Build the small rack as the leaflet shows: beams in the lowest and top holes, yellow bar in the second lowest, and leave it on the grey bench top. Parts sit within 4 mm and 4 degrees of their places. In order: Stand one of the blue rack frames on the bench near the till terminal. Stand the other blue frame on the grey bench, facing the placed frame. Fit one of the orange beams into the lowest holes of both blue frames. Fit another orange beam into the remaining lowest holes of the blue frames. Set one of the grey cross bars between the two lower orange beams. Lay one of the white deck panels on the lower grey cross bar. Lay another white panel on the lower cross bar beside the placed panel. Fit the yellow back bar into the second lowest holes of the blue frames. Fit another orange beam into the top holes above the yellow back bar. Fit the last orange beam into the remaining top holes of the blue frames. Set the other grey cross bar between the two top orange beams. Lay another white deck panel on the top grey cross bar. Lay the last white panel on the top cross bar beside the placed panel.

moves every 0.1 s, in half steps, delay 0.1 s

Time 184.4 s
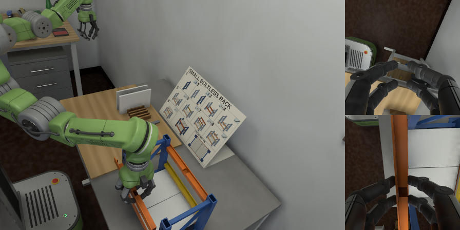C541 R496670345500600500585500552012t518485646i518513646m482514646r482486646e426627371 L400658575500600500567500575014t518515647i518485647m482485647r482515646e362624514

hold
hold
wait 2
R495496503
hold
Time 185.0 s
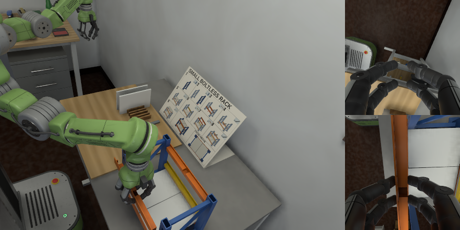C541 R496670345500600500585500552012t518485646i518513646m482514646r482486646e426627371 L400658575500600500567500575014t518515647i518485647m482485647r482515646e362624514

hold
hold
R507496506
R514496510
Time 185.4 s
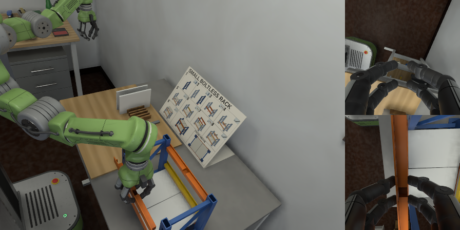C541 R496670345500600500585500553012t518485646i518513646m482514646r482486646e426627371 L400658575500600500567500575014t518515647i518485647m482485647r482515646e362624514

R515496512
R514498510
R509498506
R503498503
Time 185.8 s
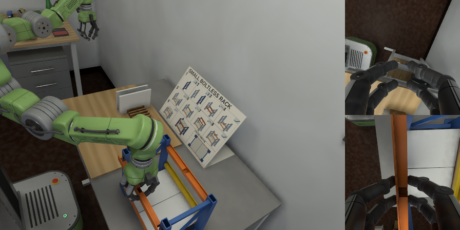C541 R499669347499600500585500553012t518485646i518513646m482514646r482486646e429627371 L400658575500600500567500575014t518515647i518485647m482485647r482515646e362624514

R501500502
R501502502
R503500503
R507498506
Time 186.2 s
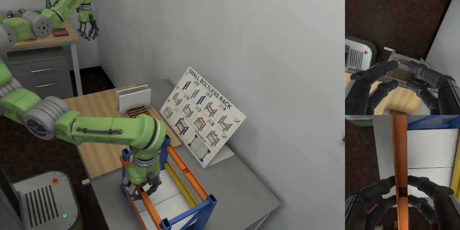C541 R500670348500600500585500552012t518485646i518513646m482514646r482486646e430627372 L400658575500600500567500575014t518515647i518485647m482485647r482515646e362624513

hold
hold
R498502500i500467481
R498506500
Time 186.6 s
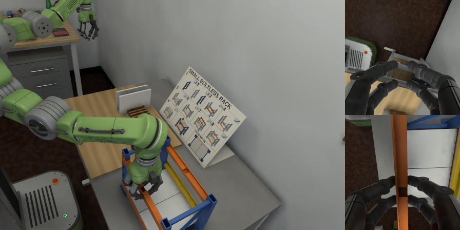C541 R501670349500600500585500552012t518485646i518513646m482514646r482486646e431627372 L400658575500600500567500575014t518515647i518485647m482485647r482515646e362624513

R498508500
R498508500
hold
hold
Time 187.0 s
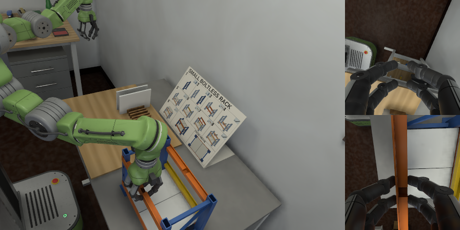C541 R501672348500600500585500552012t518485646i518513646m482514646r482486646e430628372 L400658575500600500567500575014t518515647i518485647m482485647r482515646e362624514

hold
R498502500t500517492i500474487m500475487r500526487
Rt500506498i500491497m500491497r500509497
Rt500499500i500501500m500501500r500499500
Rt500499500i500501500m500501500
Rt500499500i500501500m500501500r500499500
Rt500498500i500502500m500502500r500499500
Rr500499500
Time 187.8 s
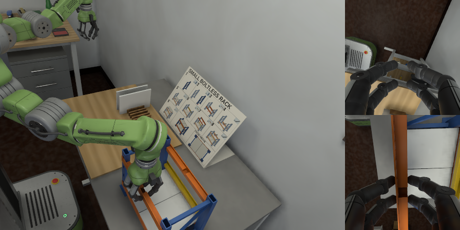C541 R501672349500600500585500552017t518483646i518516646m482516646r482483646e430628372 L400658575500600500567500575014t518515647i518485647m482485647r482515646e362624514

Rr500499500
Rt500500499
R498496500t500501500
Rt500499500i500502500m500501500r500499500
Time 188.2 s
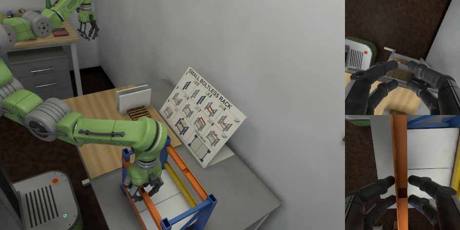C541 R501672349500600500585500552020t518481646i518517646m482517646r482482646e430628372 L400658575500600500567500575014t518515647i518485647m482485647r482515646e362624514

R498496500m500502500
R498494500i500502500r500499500
R496480499r500499500
R498466501i500501500
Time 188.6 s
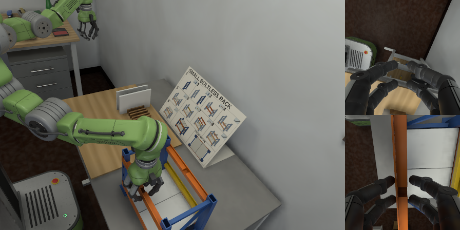C541 R501672349500600500585500553023t518481646i518519647m482519646r482481646e431628372 L400658575500600500567500575014t518515647i518485647m482485647r482515646e362624513

R497460512500494500500
R496462526500486500500
R495464544500478500500
R494464565500474500500e493472529
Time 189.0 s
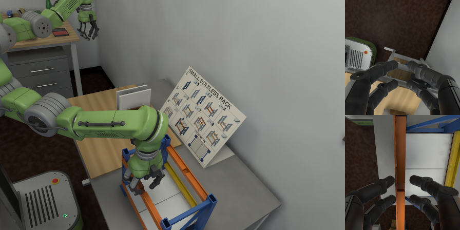C541 R501664351500600500582500557023t518481646i518520647m482519646r482480646e430623373 L400658575500600500567500575014t518515647i518485647m482485647r482515646e362624513

R493466591500470500500
R492468607500464500500
R487476616500460502500
R487482618501458502500m500501500
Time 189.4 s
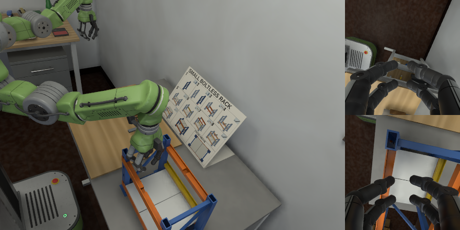C541 R500657369500600500568500574024t518481646i518520647m482519646r482480646e427619380 L400659575500600500566500575014t518515647i518485647m482485647r482515646e362624513

R489496619502456500500
R489510617502456500500
R488524614502456500500
R488534613502456500500
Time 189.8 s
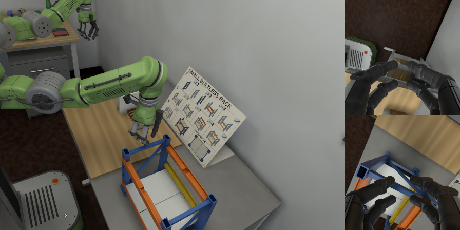C541 R498656395499600499541501591024t518481646i518520647m482520646r482480646e425618389 L400659575500600500567500575014t518515647i518485647m482485647r482515646e362623513

R489544609502456500500
R490550607502458499500
R491558603502458499500
R490562598502458499500e505528536
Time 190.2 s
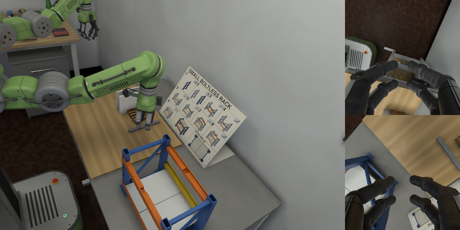C541 R496665419499600499510501600024t518481646i518520647m482520646r482480646e425624397 L400659575500600500567500575014t518515647i518485647m482485647r482515646e362623513

R490566597502460500500e507522539
R491570595502460500500
R491572595502462499500
R490574590502464499500
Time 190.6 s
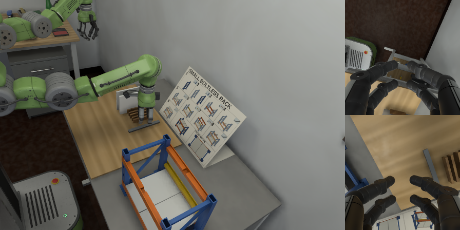C541 R494680440499600499479501598024t518481646i518520647m482520646r482480646e426629406 L400659575500600500567500575014t518515647i518485647m482485647r482515646e362624513

R492572581502466499500
R493570570502470499500
R495564552502476499500
R496556534502482499500
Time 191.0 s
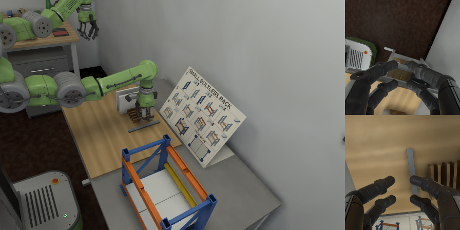C541 R492695458499600499455501589024t518481646i518520647m482520646r482480646e429633415 L400659575500600500567500575014t518515647i518485647m482485647r482515646e362624513

R498542516502488499500
R499530504502492499500
R500514500
hold
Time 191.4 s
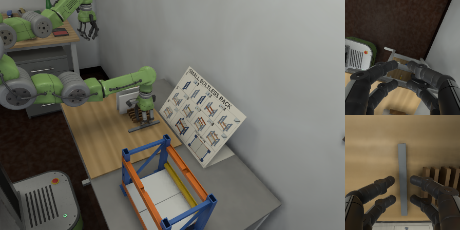C541 R491705464499600499446500584024t518481646i518520647m482520646r482480646e430635418 L400659575500600500567500575014t518515647i518485647m482485647r482515646e362624513

hold
hold
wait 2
R501500494
hold
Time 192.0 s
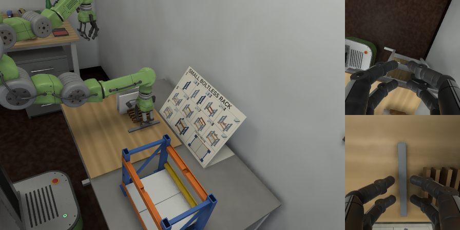C541 R491706464500600500446500584024t518481646i518520647m482520646r482480646e430635417 L400659575500600500567500575014t518515647i518485647m482485647r482515646e362624513

hold
hold
R497510497
R495522497
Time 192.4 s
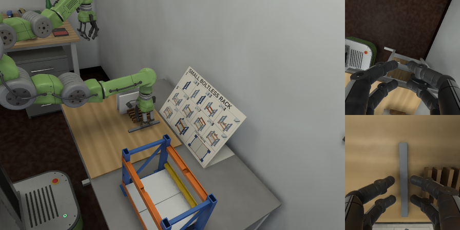C541 R491706463500600500446500584024t518481646i518520647m482520646r482480646e430635417 L400659575500600500567500575014t518515647i518485647m482485647r482515646e362624513

R495530497
R497528497502500499500
R497526495
R499518496
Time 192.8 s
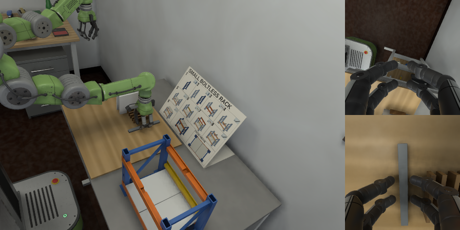C541 R491712463500600500446500584024t518481646i518520647m482520646r482480646e430637417 L400659575500600500567500575014t518515647i518485647m482485647r482515646e362624513

R499510498
hold
hold
hold
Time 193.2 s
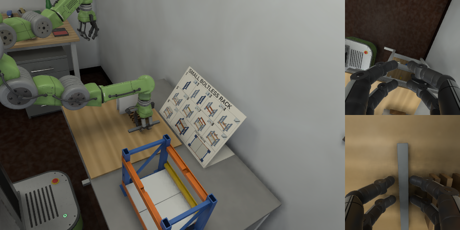C541 R491714463500600501446500584023t518481646i518519646m482520646r482480646e430638417 L400659575500600500567500575014t518515647i518485647m482485647r482515646e362624513

Rt500504500i500495500m500496500r500504500
hold
Rr500504500
Rt500504500i500495500m500496500r500504500
Ri500495500m500496500r500504500
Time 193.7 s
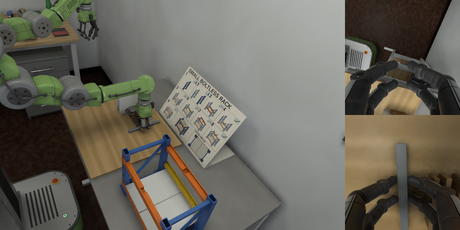C541 R491714463500600501446499584016t518484646i518516647m482517646r482484646e430638417 L400659575500600500567500575014t518515647i518485647m482485647r482515646e362624513

Rt500501500i500495500r500504500
Rt500501499i500496498r500503499
Rt500507497i500488495m500490496r500510496
Rt500512495i500482492m500483493r500517492
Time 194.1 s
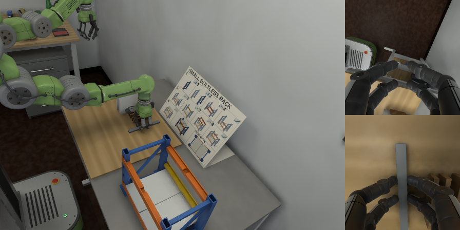C541 R491714463500600501446499584014t518485646i518514647m482515647r482486647e430638417 L400659575500600500567500575014t518515647i518485647m482485647r482515646e362624513

Rt500514494i500481491m500481491r500519491
Rt500513495
hold
hold
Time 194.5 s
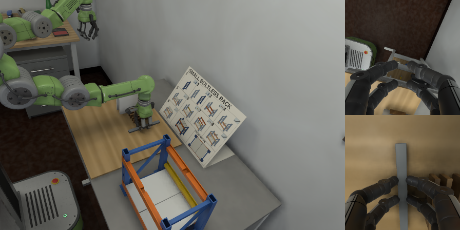C541 R491715463500600501446499584011t518487646i518513646m482514646r482487646e430638417 L400659575500600500567500575014t518515647i518485647m482485647r482515646e362624513

hold
R499482498
R500462494
R504440484
R506424468e500476485 Le501502502
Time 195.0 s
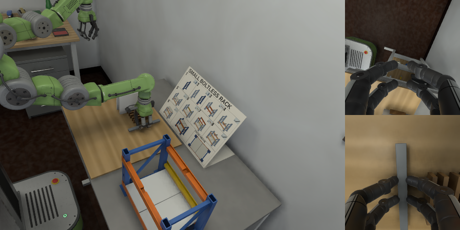C541 R491711463500600501446500584011t518487646i518513646m482514646r482487646e429638416 L400659575500600500567500575014t518515647i518485647m482485647r482515646e362624513

R511412447
R516408430
R517412416
R518410412
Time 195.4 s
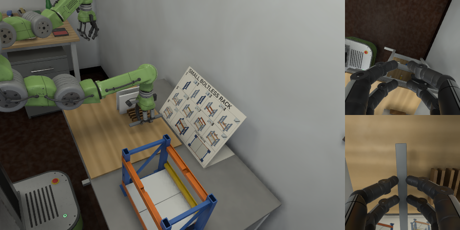C541 R493694453500600501446499584011t518487646i518513646m482514646r482487646e427633411 L400659575500600499567500575014t518515647i518485647m482485647r482515646e362624513

R519414410
R519418408
R518422405
R518424404498500501500
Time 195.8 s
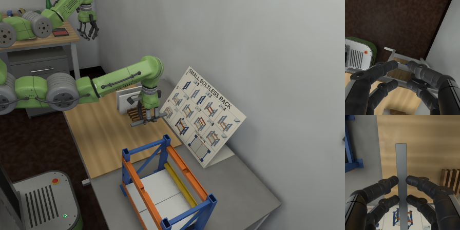C541 R497676435500600501446499584011t518487646i518513646m482514646r482487646e427627403 L400659575500600500567500575014t518515647i518485647m482485647r482515646e362624514

R519428400
R520432396
R523442392498502501500
R524452388
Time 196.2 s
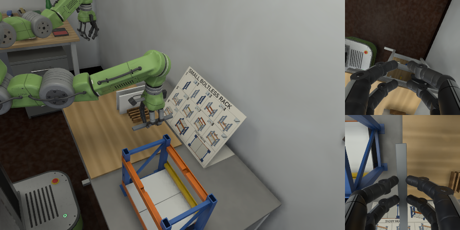C541 R501660414500600501446499584011t518487646i518513646m482514646r482487646e429618396 L400659575500600500567500575014t518515647i518485647m482485647r482515646e362624514

R525466385
R527480383
R530498382500502500500
R529512384
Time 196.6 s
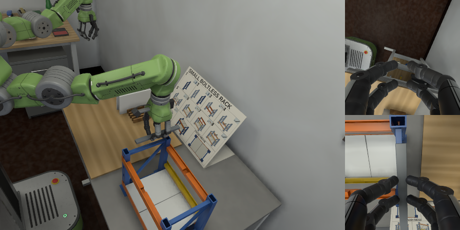C541 R507653390499600501446499584011t518487646i518513646m482514646r482487646e433611387 L400659575500600500567500575014t518515647i518485647m482485647r482515646e362624514

R527522391
R523528401
R518530420
R513530439
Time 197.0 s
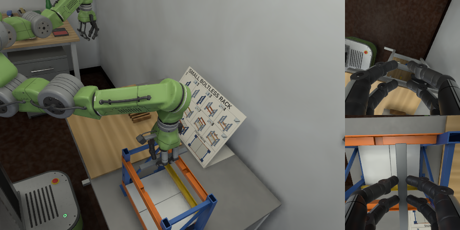C541 R514657367499600501447498585011t518487646i518513646m482514646r482487646e440611378 L400658575500600500567500575014t518515647i518485647m482485647r482515646e362624514

R507526463
R503520480
R500512494
hold
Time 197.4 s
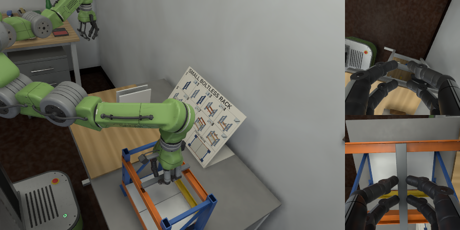C541 R516663358499600501447499585011t518487646i518513646m482514646r482487646e442614374 L400658575500600500567500575014t518515647i518485647m482485647r482515646e362624514

hold
hold
hold
hold
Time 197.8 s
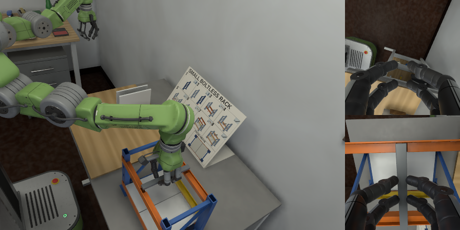C541 R516664357499600501447499585011t518487646i518513646m482514646r482487646e442614374 L400658575500600500567500575014t518515647i518485647m482485647r482515646e362624513

hold
R496498501
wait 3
R498508501
R498516501499502498500
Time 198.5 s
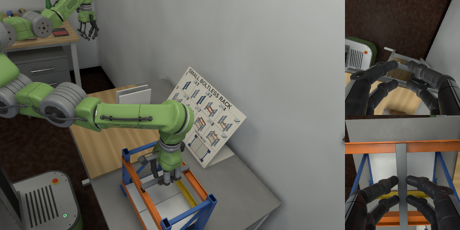C541 R516664358500600500447499585011t518487646i518513646m482514646r482487646e442614374 L400658575500600500567500575014t518515647i518485647m482485647r482515646e362624513

R496520499
R496518499
R496518499
R498516500
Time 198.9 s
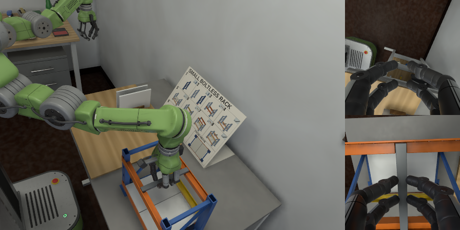C541 R516669358500600500448500585011t518487646i518513646m482514646r482487646e441617374 L400658575500600500567500575014t518515647i518485647m482485647r482515646e362624513

R498510500
hold
Rt500513494i500482493
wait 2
Rt500507498i500491497m500491497r500509497
Rt500499500i500499500m500499500r500501500
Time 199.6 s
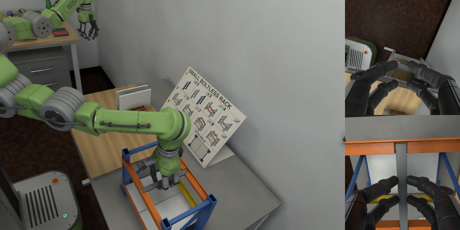C541 R516670358500600500448500585012t518486646i518514647m482514646r482486646e441619374 L400658575500600500567500575014t518515647i518485647m482485647r482515646e362624514

Ri500501500m500501500r500499500
R498500500t500498500i500501500m500501500r500499500
Rt500498500i500502500m500502500r500498500
Rt500498500i500503500m500503500r500498500
Rt500492500i500509500m500509500r500491500
Rt500489500i500512500m500511500r500488500
